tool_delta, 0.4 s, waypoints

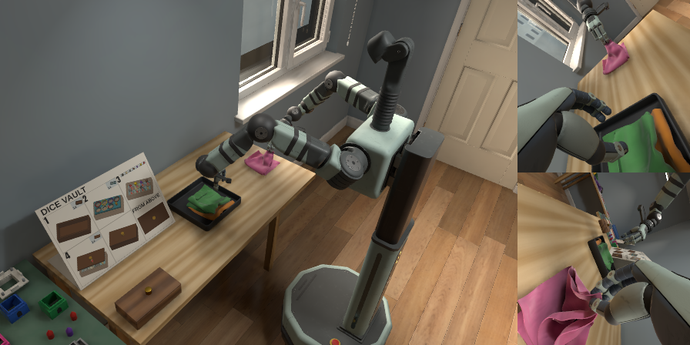R 140 1112 1590, -41 90 -15, -41 -33 -85, 0, tips 14 35 103, 20 46 104, 4 45 104, -8 36 47. L -74 1051 1255, 2 100 8, -26 9 -96, 40, tips 13 -13 104, 20 -66 105, 5 -66 105, -9 -33 55. Base. Camera 1194, 5 62 79, 100 -8 0

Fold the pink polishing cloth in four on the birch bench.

R495505500498496496500t501511496i499494498m500496498r500500500 L500500500500500500501t500500500i500500500m500501500r500500500
